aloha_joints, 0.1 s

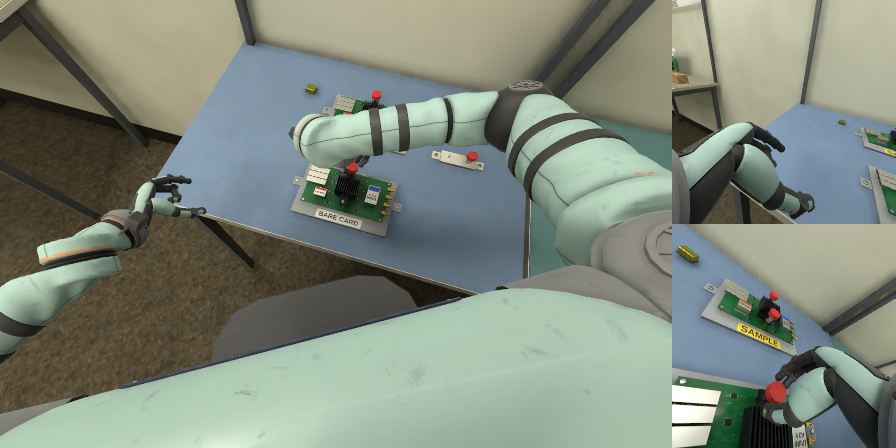R joints 62 35 -78 101 95 -140 -165, 437 -148 64, 0 0 -100, 45 -89 0, 31, tips 13 18 105, 20 61 106, 5 61 105. L joints 6 63 -34 130 23 -42 119, 401 184 130, 23 -73 -65, -95 -31 0, 42, tips 13 -2 104, 13 -77 105, 5 -36 62. Torso joints 305. Base. Head -14 63. Camera 86 -13 610, 37 -11 -92, -24 -97 2
[0.113, 1.093, -0.593, 2.268, 0.406, -0.734, 2.073, 0.52, 0.013, -0.002, 0.104, 0.013, -0.077, 0.105, 0.005, -0.036, 0.062, 1.085, 0.608, -1.370, 1.759, 1.659, -2.436, -2.887, 0.38, 0.013, 0.018, 0.105, 0.020, 0.061, 0.106, 0.005, 0.061, 0.105, 0.305, 0.000, 0.000, 0.000, -0.241, 1.108]

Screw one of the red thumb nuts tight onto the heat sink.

[0.112, 1.094, -0.593, 2.268, 0.406, -0.734, 2.073, 0.52, 0.013, -0.001, 0.104, 0.013, -0.077, 0.105, 0.005, -0.036, 0.062, 1.085, 0.608, -1.370, 1.759, 1.660, -2.436, -2.886, 0.24, 0.013, 0.024, 0.105, 0.020, 0.054, 0.106, 0.005, 0.056, 0.105, 0.305, 0.000, 0.000, 0.000, -0.241, 1.107]
